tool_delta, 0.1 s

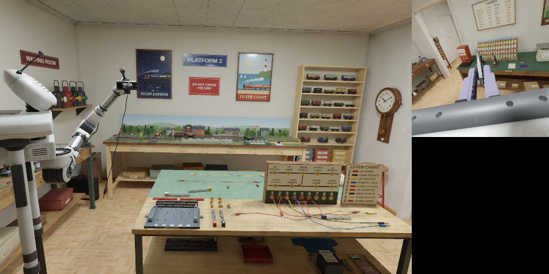R -407 -3 1272, 40 9 -91, -92 1 -40, 14. Base. Camera 766, 1 20 98, 100 -3 0

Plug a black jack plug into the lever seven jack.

R500500500500500500486 B475467500
